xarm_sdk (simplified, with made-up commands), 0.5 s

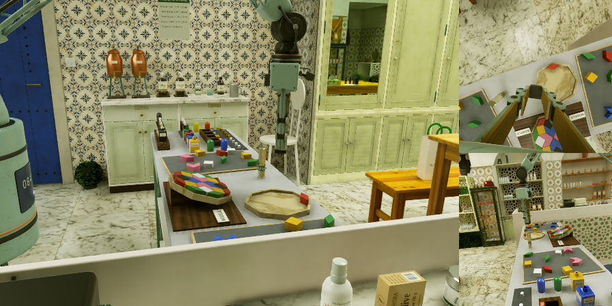R 880 3 930, -1 1 -100, -44 -90 -1, 34. Camera 449 -1046 1204, 23 93 -27, 97 -24 1
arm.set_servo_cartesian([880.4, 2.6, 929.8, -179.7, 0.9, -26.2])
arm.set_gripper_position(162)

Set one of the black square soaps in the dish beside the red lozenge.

arm.set_servo_cartesian([902.5, -66.8, 860.1, -180.1, -0.2, -28.3])
arm.set_gripper_position(0)
